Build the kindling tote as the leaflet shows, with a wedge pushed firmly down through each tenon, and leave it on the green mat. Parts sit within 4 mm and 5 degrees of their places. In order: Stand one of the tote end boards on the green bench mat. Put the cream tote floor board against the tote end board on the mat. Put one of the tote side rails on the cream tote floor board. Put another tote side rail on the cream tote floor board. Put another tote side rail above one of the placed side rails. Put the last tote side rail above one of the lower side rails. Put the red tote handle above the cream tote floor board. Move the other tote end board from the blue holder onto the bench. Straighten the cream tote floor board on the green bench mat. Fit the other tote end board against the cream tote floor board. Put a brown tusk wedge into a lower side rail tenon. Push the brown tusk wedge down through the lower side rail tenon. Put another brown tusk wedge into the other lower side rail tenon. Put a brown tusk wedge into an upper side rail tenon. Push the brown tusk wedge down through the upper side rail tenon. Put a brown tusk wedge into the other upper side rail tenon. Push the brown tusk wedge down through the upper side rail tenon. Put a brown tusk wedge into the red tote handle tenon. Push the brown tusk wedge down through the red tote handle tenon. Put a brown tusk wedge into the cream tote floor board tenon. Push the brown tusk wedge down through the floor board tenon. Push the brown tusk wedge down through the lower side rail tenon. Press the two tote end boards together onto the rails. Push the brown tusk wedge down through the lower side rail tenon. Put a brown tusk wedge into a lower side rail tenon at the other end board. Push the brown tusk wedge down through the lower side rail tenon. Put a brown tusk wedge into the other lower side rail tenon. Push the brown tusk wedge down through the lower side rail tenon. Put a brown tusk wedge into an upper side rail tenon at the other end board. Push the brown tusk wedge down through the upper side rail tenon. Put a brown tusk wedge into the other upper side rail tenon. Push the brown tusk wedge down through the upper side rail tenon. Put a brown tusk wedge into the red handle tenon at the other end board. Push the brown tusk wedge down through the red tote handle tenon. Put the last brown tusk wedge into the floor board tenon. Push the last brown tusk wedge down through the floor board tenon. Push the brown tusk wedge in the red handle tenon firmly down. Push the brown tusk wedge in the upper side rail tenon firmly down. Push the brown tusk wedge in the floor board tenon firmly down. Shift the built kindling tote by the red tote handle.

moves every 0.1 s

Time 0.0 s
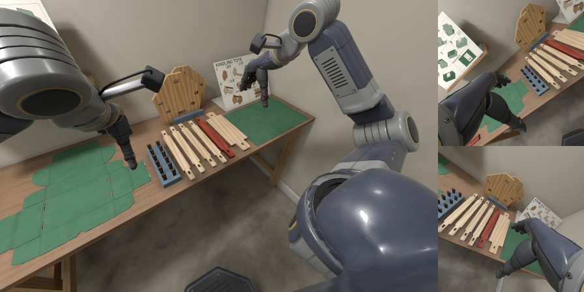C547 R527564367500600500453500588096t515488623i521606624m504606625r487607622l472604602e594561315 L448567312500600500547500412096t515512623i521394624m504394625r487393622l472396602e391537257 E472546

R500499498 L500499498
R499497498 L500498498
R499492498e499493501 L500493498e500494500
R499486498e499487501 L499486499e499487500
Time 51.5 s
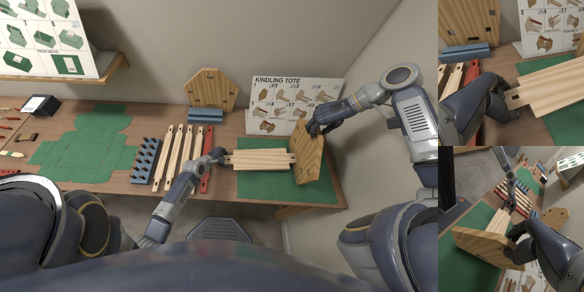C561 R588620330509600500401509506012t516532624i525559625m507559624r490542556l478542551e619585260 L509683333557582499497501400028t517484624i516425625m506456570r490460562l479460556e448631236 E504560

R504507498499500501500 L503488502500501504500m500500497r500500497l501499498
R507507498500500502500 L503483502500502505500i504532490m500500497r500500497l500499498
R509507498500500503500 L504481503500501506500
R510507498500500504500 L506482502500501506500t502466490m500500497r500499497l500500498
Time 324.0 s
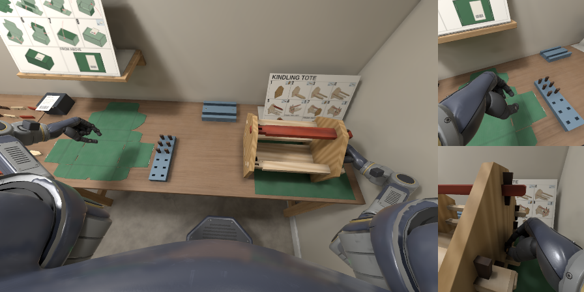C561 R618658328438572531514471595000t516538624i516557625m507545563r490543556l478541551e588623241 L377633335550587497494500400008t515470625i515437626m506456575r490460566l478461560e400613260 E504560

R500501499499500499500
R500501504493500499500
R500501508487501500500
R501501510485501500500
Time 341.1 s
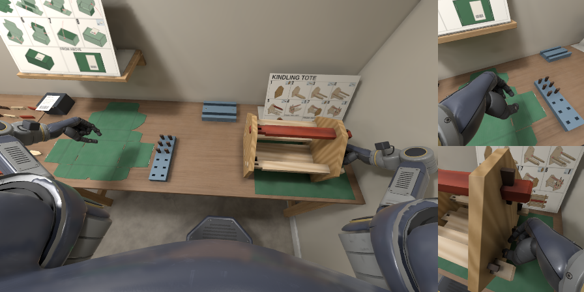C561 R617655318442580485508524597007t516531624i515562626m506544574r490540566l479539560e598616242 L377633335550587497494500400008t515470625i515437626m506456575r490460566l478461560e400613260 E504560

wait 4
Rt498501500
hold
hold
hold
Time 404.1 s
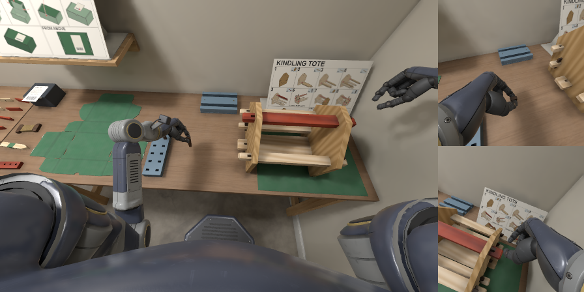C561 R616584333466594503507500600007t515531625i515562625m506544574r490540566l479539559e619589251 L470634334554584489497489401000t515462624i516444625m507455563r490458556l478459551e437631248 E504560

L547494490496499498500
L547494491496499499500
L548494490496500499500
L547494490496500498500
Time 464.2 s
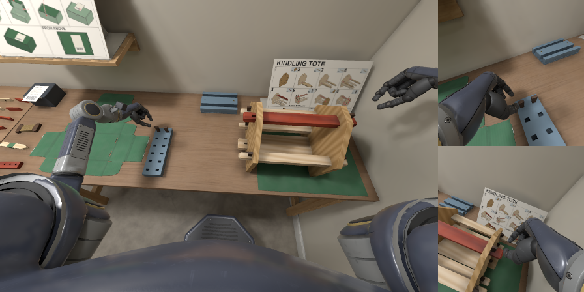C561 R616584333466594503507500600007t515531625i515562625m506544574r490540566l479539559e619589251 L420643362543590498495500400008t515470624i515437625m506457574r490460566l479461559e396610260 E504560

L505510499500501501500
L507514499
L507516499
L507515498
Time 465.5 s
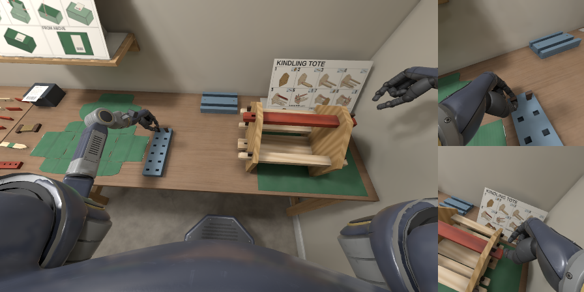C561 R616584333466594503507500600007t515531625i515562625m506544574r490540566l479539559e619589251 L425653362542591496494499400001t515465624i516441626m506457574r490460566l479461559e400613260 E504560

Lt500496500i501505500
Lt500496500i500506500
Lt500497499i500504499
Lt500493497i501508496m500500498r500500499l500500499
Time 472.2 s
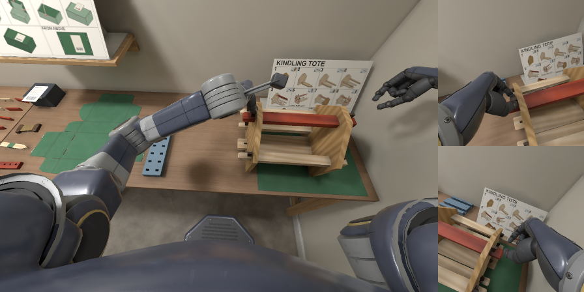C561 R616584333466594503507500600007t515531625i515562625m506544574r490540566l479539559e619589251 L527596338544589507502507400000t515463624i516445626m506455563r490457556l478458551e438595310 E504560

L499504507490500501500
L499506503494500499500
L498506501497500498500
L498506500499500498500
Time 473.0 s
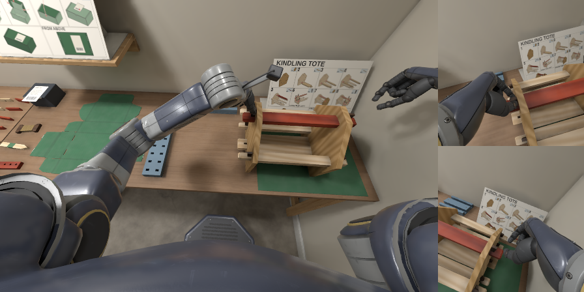C561 R616584333466594503507500600007t515531625i515562625m506544574r490540566l479539559e619589251 L527599340546589499501498400000t515463624i516445626m506455563r490457556l478458551e438596309 E504560

Lt501494498i501506498
Lt500501500i500501500
Lt500502500i500499500
Lt500502500i500497500
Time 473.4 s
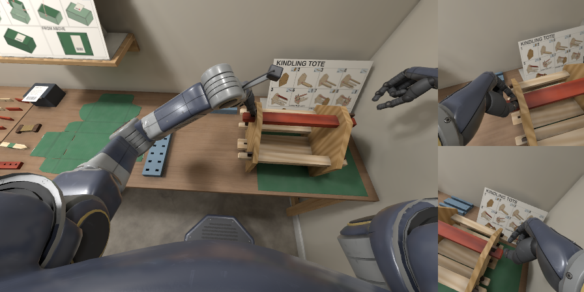C561 R616584333466594503507500600007t515531625i515562625m506544574r490540566l479539559e619589251 L527599340546589499501498400001t514465624i516444626m506455563r490457556l478458551e438596309 E504560

Lt500503500i499496500
Lt500505500i499493500m500500502r500501502l500501501
Lt500503500i499495500m500503504r500500504l500502504
Lt501501500m500501507r500501503l500501503
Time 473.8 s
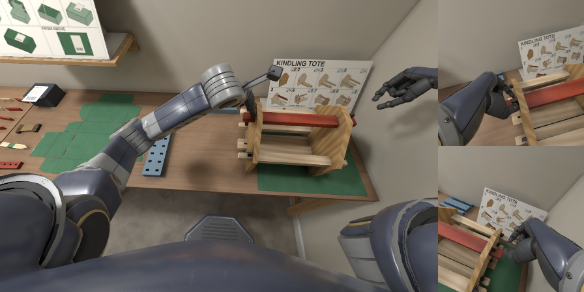C561 R616584333466594503507500600007t515531625i515562625m506544574r490540566l479539559e619589251 L527599340546589499501498400007t514469624i515438626m506457566r490458559l478460554e438596309 E504560

Lm500500504r500502506l501501506
Lm500500503
Lm500500502r500500503l501501504
Lm500500502r500500502
L499498498502501500500m500500502r500500502
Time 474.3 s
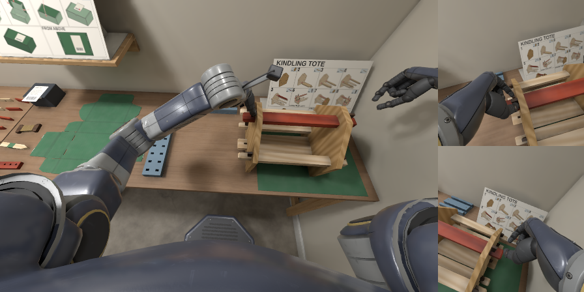C561 R616584333466594503507500600007t515531625i515562625m506544574r490540566l479539559e619589251 L527599340546589499501498400007t515469624i515437626m507457570r490459564l479461559e438596309 E504560

L498494497504502500500m500500502
L498489494507504501500m500500502
L497484492511505502500m500500502r500500501
L497487490510505501500m500500502
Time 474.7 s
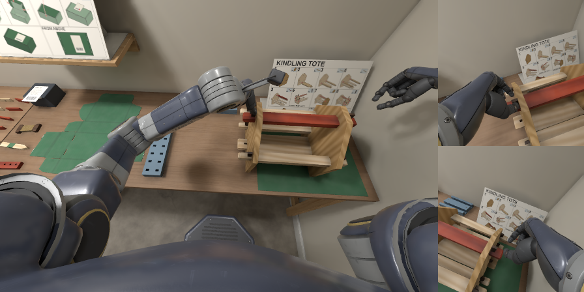C561 R616584333466594502507500600007t515531625i515562625m506544574r490540566l479539559e619589251 L527595338545589506496509400007t515469624i515437626m507457573r490460566l479461559e437595310 E504560

L498496490506503501500
L499504492
L499509495
L499510498e495504497
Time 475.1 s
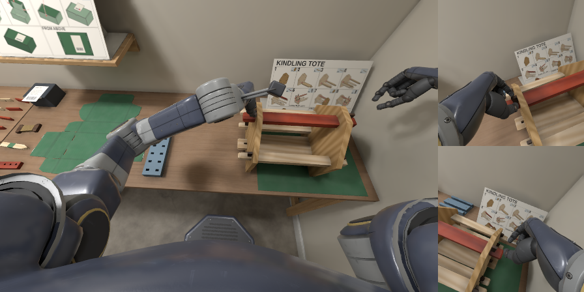C561 R616584333466594503507500600007t515531625i515562625m506544574r490540566l479539559e619589251 L527596335544589510493514401007t515469624i515437626m507457574r490460566l479461559e436597309 E504560

L499509499
L498508499
L498508499
L499508499
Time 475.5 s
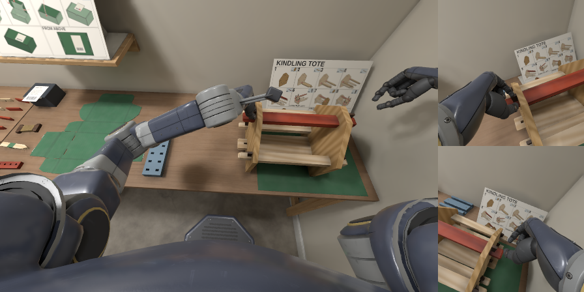C561 R616584333466594503507500600007t515531625i515562625m506544574r490540566l479539559e619589251 L527598336545589511493515401006t515469624i516438626m507457574r490460566l479461559e434598308 E504560

Li500500499
hold
hold
Li499500500
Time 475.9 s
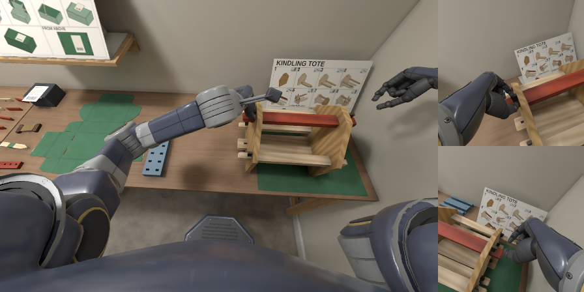C561 R616584333466594503507500600007t515531625i515562625m506544574r490540566l479539559e619589251 L527598336545589511493516401006t515469624i516438624m507457574r490460566l479461559e434598308 E504560

Li499500501
hold
Li499500501
Lt500501500i498498501
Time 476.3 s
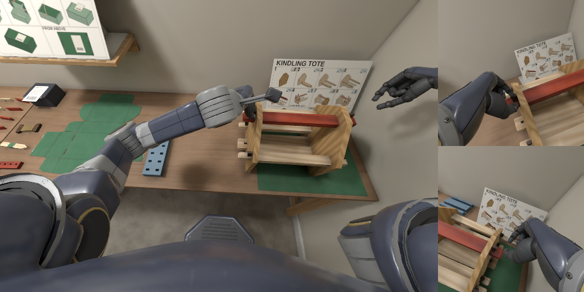C561 R616584333466594503507500600007t515531625i515562625m506544574r490540566l479539559e619589251 L527598336545589511493516401006t515469624i516438625m507457574r490460566l479461559e434598308 E504560

L499504499
L497501499
L492498500499500500500
L484496502i499498500
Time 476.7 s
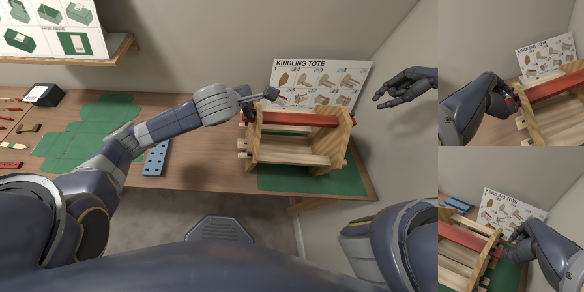C561 R616584333466594502507500600007t515531625i515562625m506544574r490540566l479539559e618589251 L525598336544589510493515401008t515470624i515436626m507457574r490460566l479461559e433598308 E504560

L474497504499500499500
L465502506499500498500i500500499e470510483
L459509508499500498500e464515473
L456514509499500498500e464519465
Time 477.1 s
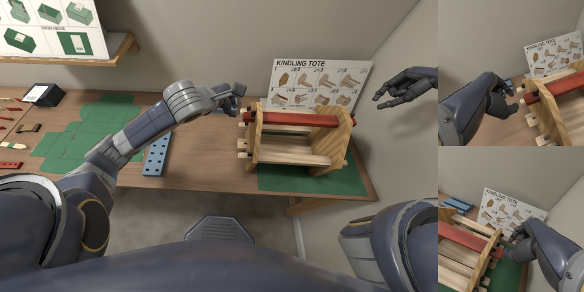C561 R616584333466594503507500600007t515531625i515562625m506544574r490540566l479539559e619589251 L511599339546588509493514401008t515470624i515437625m507457574r490460566l479461559e421603300 E504560

L456518510499500497500e467520459
L456521510498500497500e472519456
L456522510497500498500
L456522510498500498500
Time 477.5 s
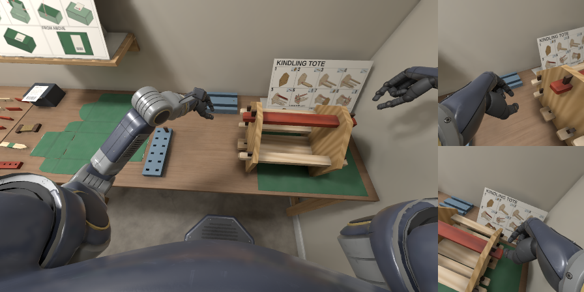C561 R616584333466594503507500600007t515531625i515562625m506544574r490540566l479539559e619589251 L490609345550586506494511401008t515470624i515436625m507457574r490460566l479461559e409611280 E504560

L456523510498500498500
L456523510498500498500e490507466
L456524511497500498500e491503471
L456524511497500498500e494502476
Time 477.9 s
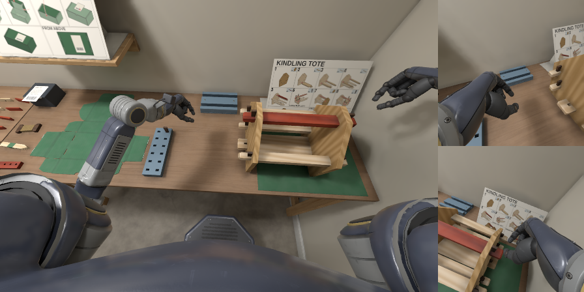C561 R616584333466594503507500600007t515531625i515562625m506544574r490540566l479539559e619589251 L473618349553585503494508400008t515470624i515436625m507457574r490460566l479461559e404615264 E504560

L457523510498500498500e495501481
L457523511498500498500e495500486
L457524511498500498500e495499491
L457524511498500498500e495498494
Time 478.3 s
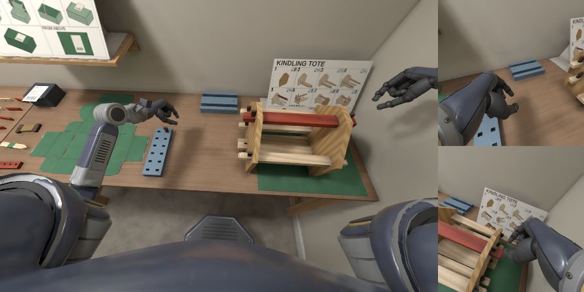C561 R616584333466594503507500600007t515531625i515562625m506544574r490540566l479539559e619589251 L452631355556583500494504400008t515470624i515436625m507457574r490460566l479461559e402616257 E504560

L457524510498500498500e494496498
L457523510498500498500
L459522510498500498500
L464520509499500498500
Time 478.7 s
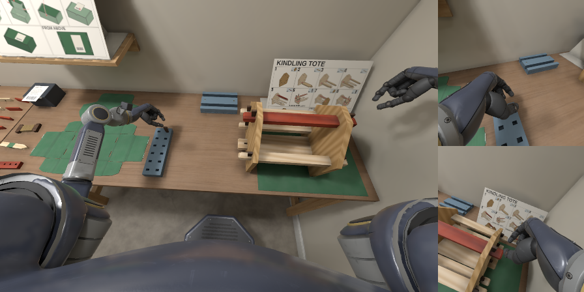C561 R616584333466594503507500600007t515531625i515562625m506544574r490540566l479539559e619589251 L436640359559581497494501400008t515470624i515436625m507457574r490460566l479461559e400614258 E504560

L474515507499499499500
L485509503
L493503500500500500500
hold
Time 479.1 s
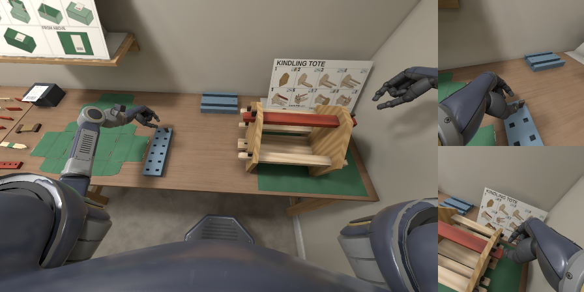C561 R616584333466594502507500600007t515531625i515562625m506544574r490540566l479539559e619589251 L428644361560580497494500400008t515470624i515436625m507457574r490460566l479461559e400613260 E504560

hold
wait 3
L501500499
hold
hold
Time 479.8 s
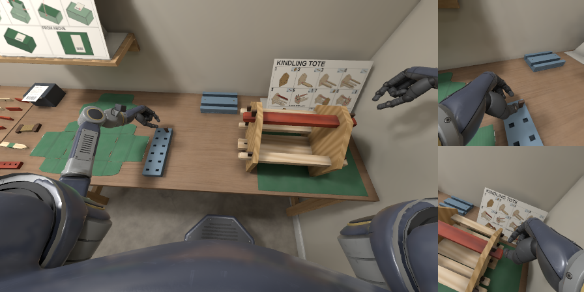C561 R616584333466594503507500600007t515531625i515562625m506544574r490540566l479539559e619589251 L428644361560580497494500400008t515470624i515436625m507457574r490460566l479461559e400613260 E504560

hold
L501502499
L503505499
L507509499
L510512499e503503500
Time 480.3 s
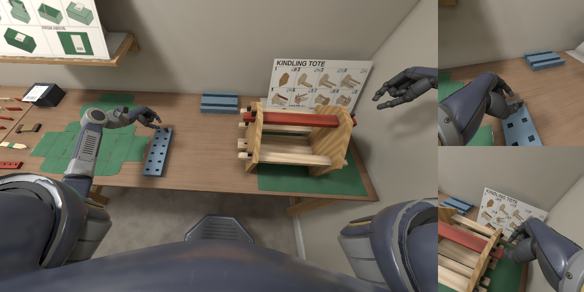C561 R616584333466594503507500600007t515531625i515562625m506544574r490540566l479539559e619589251 L430647361560580497494500400008t515470624i515436625m507457574r490460566l479461559e401614260 E504560

L511514499
L509513498
L508510498
L505506499
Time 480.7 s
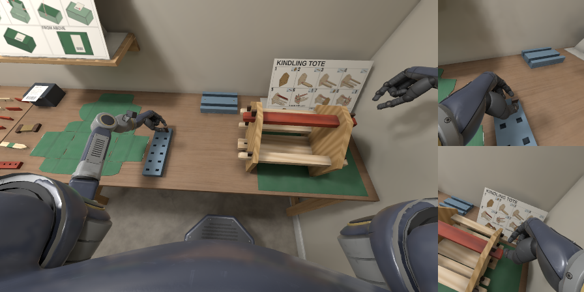C561 R616584333466594502507500600007t515531625i515562625m506544574r490540566l479539559e619589251 L434652361560580497494500400008t515470624i515436625m507457574r490460566l479461559e403616259 E504560

hold
hold
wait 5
Lt500495500i500504500
hold
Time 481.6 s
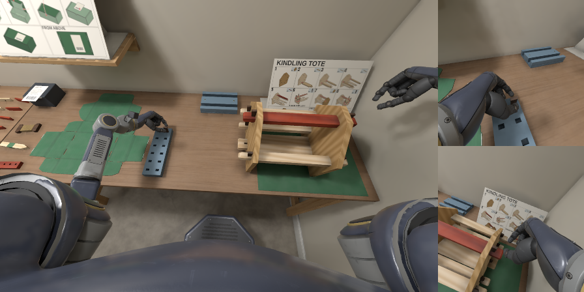C561 R616584333466594503507500600007t515531625i515562625m506544574r490540566l479539559e619589251 L435653361560580497494500400008t515470624i515437625m507457574r490460566l479461559e403616259 E504560

Lt500495500i501504500
Lt500496500i501504500
Lt500496500i501504500
Lt500496500i500504500
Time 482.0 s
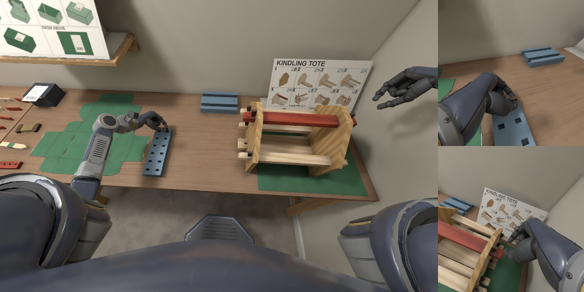C561 R616584333466594503507500600007t515531625i515562625m506544574r490540566l479539559e619589251 L435653361560580497494500400000t515463625i516442625m507457574r490460566l479461559e403616259 E504560

Lt500499500i500501500
Lt500495498i500505498m500500499r500500499
Lt501491496i502509496m500500497r500500497l500500498
Lt501489496i502511496l501500497
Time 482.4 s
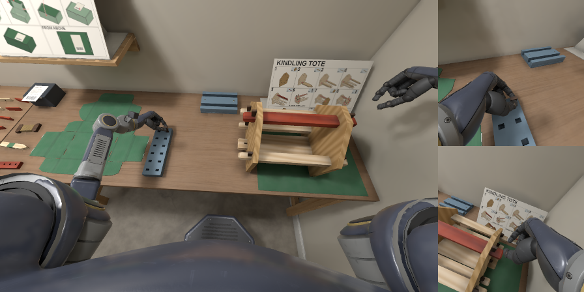C561 R616584333466594503507500600007t515531625i515562625m506544574r490540566l479539559e619589251 L435653361560580497494500400000t515462624i516443625m507457573r490460565l479461559e403616259 E504560

L499498499m500500497r500500497
L499496499m500500497r500500497l501499497
L499492499m500500497r500500497
L500487499m500500497r500500497l500500498
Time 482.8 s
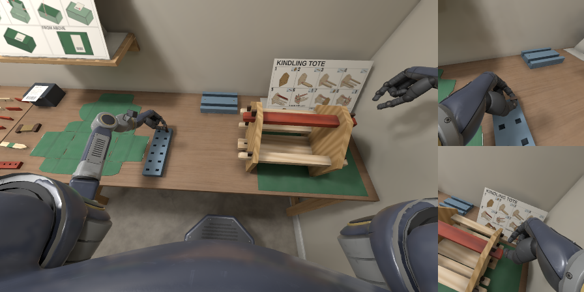C561 R616584333466594502507500600007t515531625i515562625m506544574r490540566l479539559e619589251 L435651361560580497494500400000t515462624i517444625m507457569r490460561l479460555e403616259 E504560

L500481499m500500497r500500497l500500498
L500475499
L500476499m500500497r500499497l500499498
L500482499e492492503
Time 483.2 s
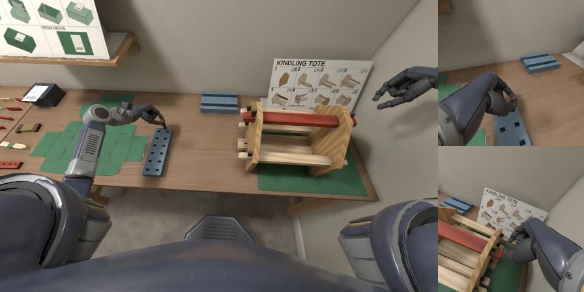C561 R616584333466594503507500600007t515531625i515562625m506544574r490540566l479539559e619589251 L435641361560580497494500400000t515462624i517444625m507457565r490459558l479460552e401614260 E504560

L500489499
Lm500499498r499499499l500499499
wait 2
Lm500499499r500498499
L501499498
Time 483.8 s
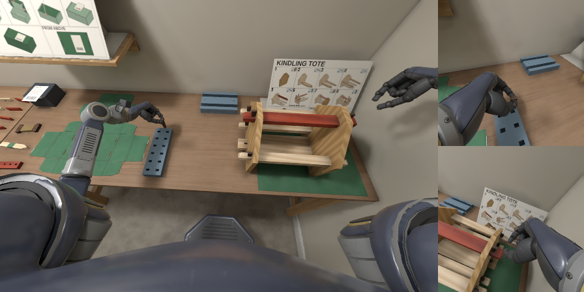C561 R616584333466594502507500600007t515531625i515562625m506544574r490540566l479539559e619589251 L435639361560580497494500400000t515462624i517444625m507455563r490458556l478459551e399612260 E504560

L506499497
L515499495501500499500
L528498491503499499500
L540498487504499499500
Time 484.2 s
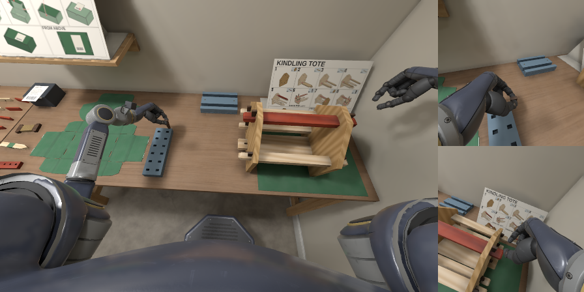C561 R616584333466594502507500600007t515531625i515562625m506544574r490540566l479539559e619589251 L442639359561579499495502400000t515462624i517444625m507455562r490457556l478459551e402615257 E504560

L547498485504500498500e519515487
L549498485504500498500
L548498485504499498500
L548499485504499498500
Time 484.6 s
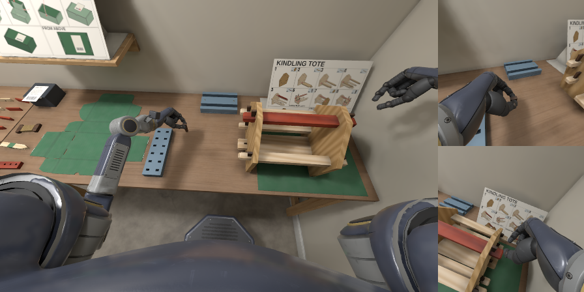C561 R616584333466594503507500600007t515531625i515562625m506544574r490540566l479539559e619589251 L461638354563578503495508400000t515462624i517444625m507455562r490457556l478459551e413623251 E504560

L549499485504499498500e530515489
L549499485504499498500e532513488
L548499485504500498500
L549499485504500498500
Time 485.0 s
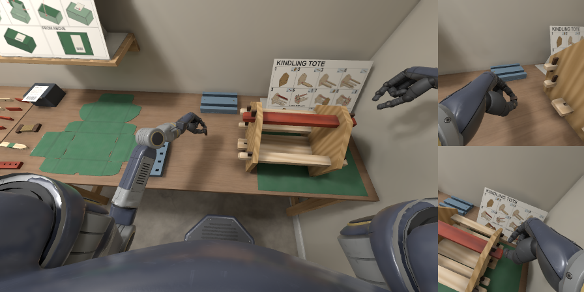C561 R616584333466594502507500600007t515531625i515562625m506544574r490540566l479539559e619589251 L486638347565575509497515401000t515462624i517444625m507455562r490457556l478459551e428629246 E504560

L549499485504499499500
L548499486504499499500
L544499487504500498500
L541499487504500498500
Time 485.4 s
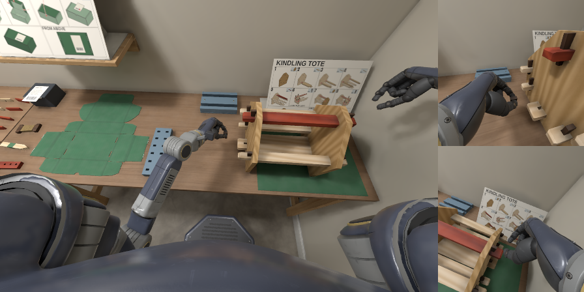C561 R616584333466594503507500600007t515531625i515562625m506544574r490540566l479539559e619589251 L507637342567573515499521402000t515462624i517444625m507455562r490457556l478459551e436631243 E504560

L535500489504499499500
L529500490503499499500
L525499491503500499500
L522498493503500500500
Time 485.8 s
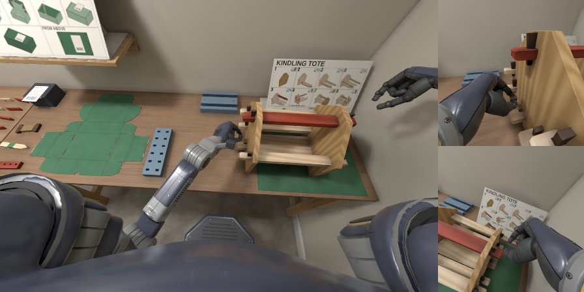C561 R616584333466594503507500600007t515531625i515562625m506544574r490540566l479539559e619589251 L522637338568571519500526403000t515462624i517444625m507455562r490457556l478459551e440631243 E504560

L515499495
L509499496502500500500
L504500497t502489497
hold
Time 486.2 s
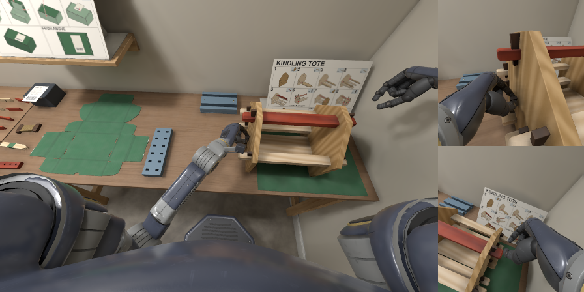C561 R616584333466594503507500600007t515531625i515562625m506544574r490540566l479539559e619589251 L527637337567571521500529404000t515462624i517444625m507455562r490457556l478459551e443631243 E504560

hold
hold
hold
hold
